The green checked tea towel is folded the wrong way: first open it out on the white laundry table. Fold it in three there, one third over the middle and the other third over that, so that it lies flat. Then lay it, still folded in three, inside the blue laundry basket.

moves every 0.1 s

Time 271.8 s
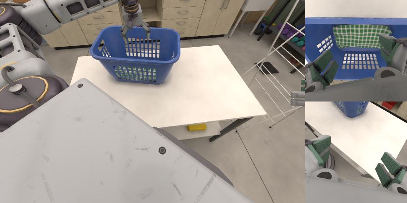C558 R633590318450567555580512558111e640564188 L477593407503598518402507480105e393549338

L522491447500493499500
L521490448500494500500
L521490448500494500505
Re500502503 L521491449500493499500e507496506
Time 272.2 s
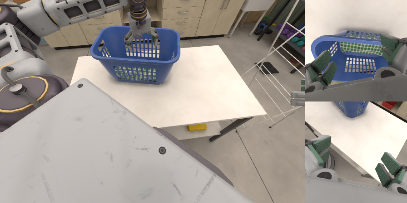C558 R633590318450567555580512558111e640564188 L487589384502598520405508470110e392549338

L521491451501493499500e508496507
L518491457501494499500e510496508
L514494466500496499500
L509495476499497500500
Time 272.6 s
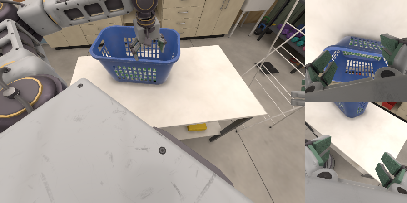C558 R633590319450567555580512558111e640564189 L494586368502598522408510463110e394547340

L506496484499498500500
L503497492
hold
L499499499
hold
R499499499
